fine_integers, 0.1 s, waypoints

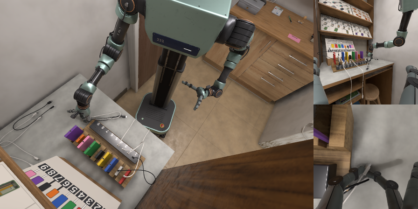R 514 -407 888, 31 -15 -94, -20 -98 9, 48, tips 0 -10 144, 12 104 128, -12 6 143. L 165 170 1046, 56 -80 20, -81 -58 -5, 126, tips 0 96 132, 12 -103 128, -12 -103 128. Base. Camera 701 38 1848, -44 -3 -90, -32 94 12
51401,-40682,88831,29673,-2760,4980,4771,0,-1019,14394,1152,10366,12822,-1151,558,14321,16548,16994,104637,14386,-7950,18070,12610,0,9613,13241,1151,-10331,12796,-1151,-10331,12796,0,0,0

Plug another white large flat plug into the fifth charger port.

51453,-41265,89492,29945,-1323,4826,3366,0,126,13805,1152,10361,12829,-1151,-848,13585,16521,16926,104645,14386,-7960,18074,12610,0,9604,13249,1152,-10338,12788,-1152,-10337,12788,32,71,3
